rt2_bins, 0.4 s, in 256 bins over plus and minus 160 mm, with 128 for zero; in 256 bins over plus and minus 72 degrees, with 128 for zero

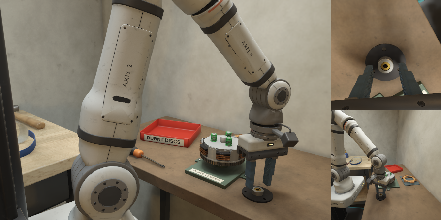R 415 -111 36, 0 1 -100, -94 35 0, 41. Camera -158 -445 384, 61 75 -26, 78 -63 2

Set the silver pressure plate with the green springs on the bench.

0 134 151 186 128 128 128 189
